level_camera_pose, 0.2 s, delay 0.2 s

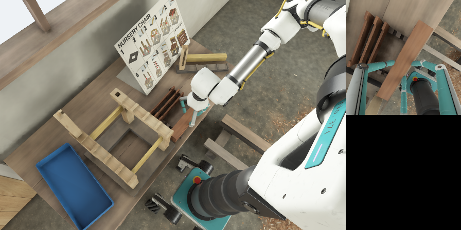R 155 924 398, 0 100 0, 79 0 -62, 52, tips 0 -35 199, 26 17 199, -26 17 199. Base. Camera 966, 7 92 40, 100 -8 0
R539731349500600500579500438052t500500500i500500500m500500500 B500500500

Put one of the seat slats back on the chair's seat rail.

R539731349500600500579500438035t500514498i493490498m506489498
